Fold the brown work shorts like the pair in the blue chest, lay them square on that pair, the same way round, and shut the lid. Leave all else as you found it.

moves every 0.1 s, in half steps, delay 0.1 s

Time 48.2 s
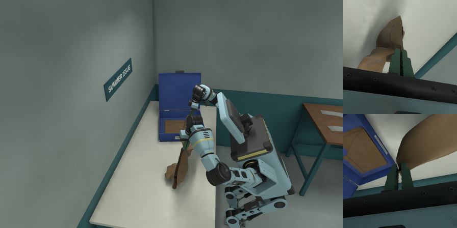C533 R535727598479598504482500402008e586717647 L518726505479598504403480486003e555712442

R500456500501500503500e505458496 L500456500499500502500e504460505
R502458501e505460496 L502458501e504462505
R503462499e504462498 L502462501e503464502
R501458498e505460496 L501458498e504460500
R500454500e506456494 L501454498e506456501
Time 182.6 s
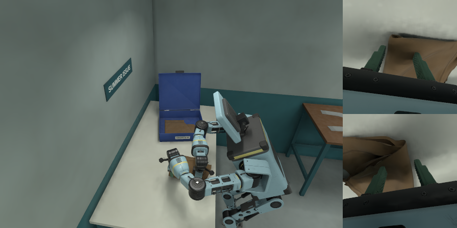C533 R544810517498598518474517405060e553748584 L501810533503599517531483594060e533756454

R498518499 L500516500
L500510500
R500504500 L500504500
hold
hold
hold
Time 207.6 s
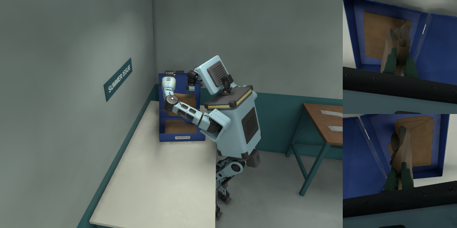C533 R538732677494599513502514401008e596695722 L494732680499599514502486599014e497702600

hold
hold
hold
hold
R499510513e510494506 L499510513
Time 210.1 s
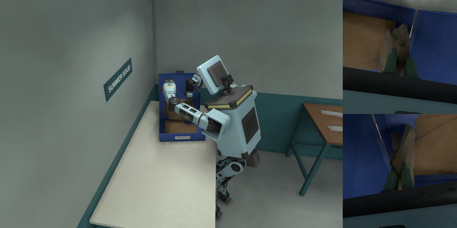C533 R536758701494598520504520402008e603707733 L492758703499598521502479598014e503716616

R501522494503500499500 L498522492503500499500
R501522494503500499500 L500524493
R500522493503500499500 L501522494
R500522493 L500522493502500501500
R501524494502500501500e495502497 L500522493503500499500
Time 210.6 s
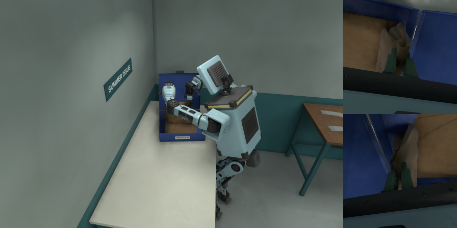C533 R536764699494597522503522403008e602709733 L492764701499597522502478597014e501719613

R501522494 L500522493503500499500
R501520491503500499500 L500520493
R500520488503500499500 L500518488502500501500
R499518486 L502518485503500499500
R501516482502500501500 L500516484503500499500
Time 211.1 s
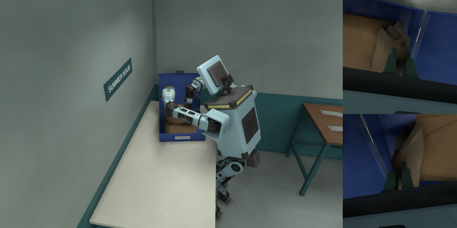C533 R536770697494597524503524403008e600711732 L492770699499597524502476597014e498722609

R501516482503500499500 L499516483
R500516484503500499500 L499514483502500501500
R500516484 L501516482
R501516482502500501500 L501516482503500499500
R501514482 L500516481
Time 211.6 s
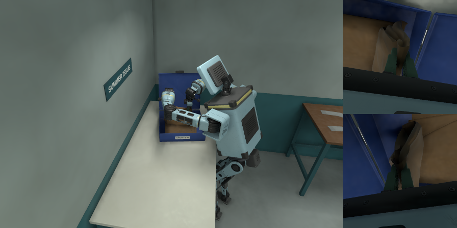C533 R536775692494596526503526403008e597713730 L492775695499597526502474597013e495725604

R500514481503502499500 L499516483
R499516483 L500516484502500501500
R500518481 L500516481
R501520479 L499518478
R502520478 L501520479
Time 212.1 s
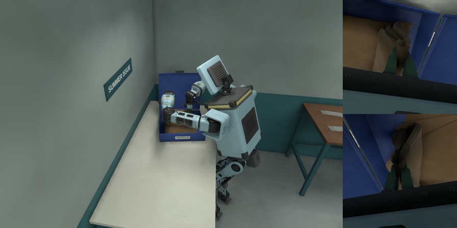C533 R536779687494596527503527404008e593715727 L492779690498596527502473596013e492728598

R501518479 L499520478
R499518478 L499518478
R499520478 L499518478
R501520479 L501520479
R501520479 L502520478
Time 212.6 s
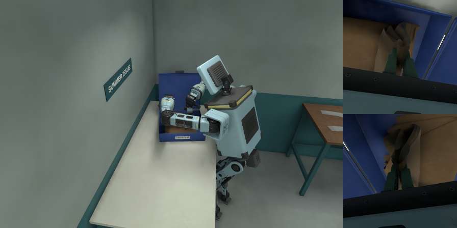C533 R536785681494596527503527404008e589718724 L492784684498596527502473596013e490730592

R502520478 L502520478
R502520478 L499520478
R501518479 L499520478
R499518478 L499520478
R499520478 L499518478
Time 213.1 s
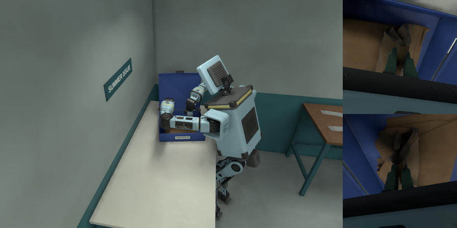C533 R537790676494596527503527404008e586721721 L492790678499596527502473596013e489733587

R502520478 L501518479
R502520478 L500520477498500499500
R501520475497500501500 L501520475497502498500
R499520474496500500500 L499520474496500500500
R501520475496500500500 L499520474496500500500
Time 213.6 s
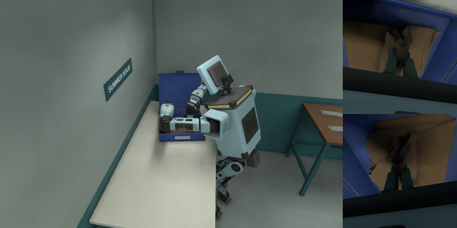C533 R537795670494596526503526404008e583725717 L492795672499596526502474596013e488735581

R501520475496500500500 L501520475496500500500
R500518477495500501500 L498520476496500500500
R498520476495500501500 L498520476495500501500
R501520475496500500500 L501520475493500500500e498500487
R501520475496500500500 L501520475e498498487
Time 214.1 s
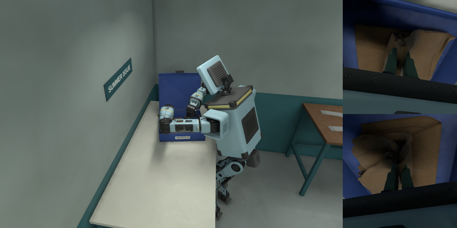C533 R536801663494597522503522402008e581729714 L492801665499597522502478597013e488737577

R500518477496500500500 L500518477496500500500
R500512484 L499510486
hold
hold
hold
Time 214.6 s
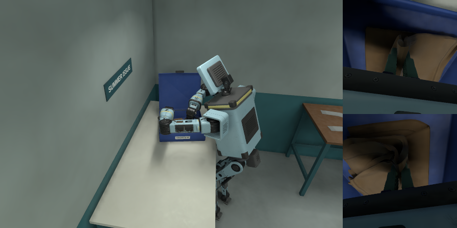C533 R537804658494598519503519402008e579732712 L492804661499598519502481598013e488737575

hold
L501502498
R502502497 L502504497
R502504492498500499500 L502506492498500499500
R502506489 L502506489
R502506489 L502508489
R503508490497500501500 L502508489498500499500
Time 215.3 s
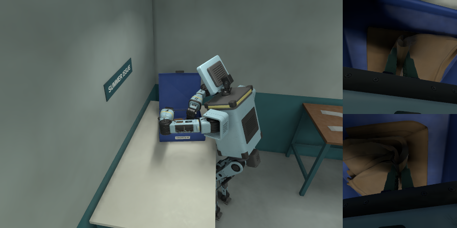C533 R537805657494598518503519402008e579733711 L492805659499598518502482598013e488737574

R503508490 L503506490
R503506490 L502506492497500501500
R503506490498502499500 L502506492
R503506490 L502508489
R502506489498500499500 L502508489498500499500
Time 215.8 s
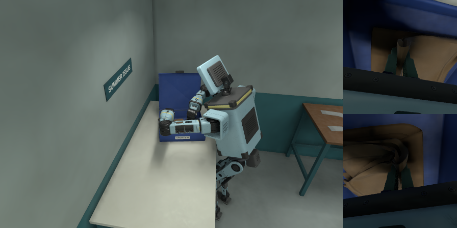C533 R537807654494598517503517402008e578734710 L493807657500599517502483599013e488738573

R502506489 L501506491
R503506490497500501500 L501506491
R503506490 L503508490497500501500
R502504492 L502506492
R501502494498500499500 L502502497
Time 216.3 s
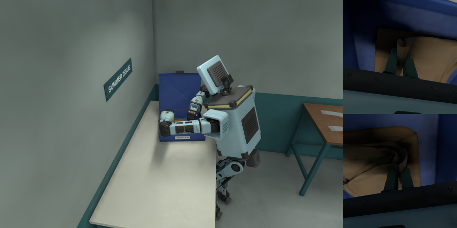C533 R538809652494599516503516401009e578735709 L494809654500599516502484599013e488739571

hold
hold
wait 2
R501498498498502499518 L500498500500500500515
R501496498498502499536 L499496497502500501531
R500494496 L500492493
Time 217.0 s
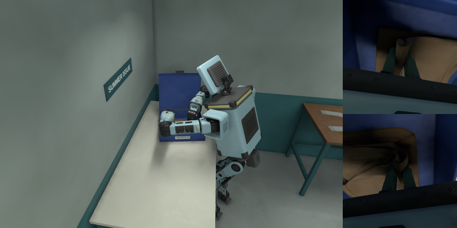C533 R538809651495599515503515401021e577736709 L494809654500599515502485599025e488739571

R501490491500500500530 L499490490500500500526
R500488488 L500486488498500499500
R500484488497500501504 L499484486496500500503
R500476493496500500500 L499476490
R499470497496500500503 L499470497
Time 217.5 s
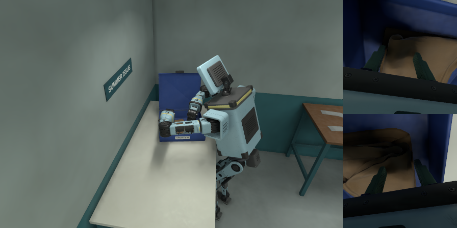C533 R538805649494599514503514401061e577735708 L494805651500599514502486599061e487737568

R500466500 L500466500498500499500
R500466500 L500466500498500499505
R501468498 L498466499497500501500
R502466501498500499509 L498464499497500501506
R506456509 L494456506
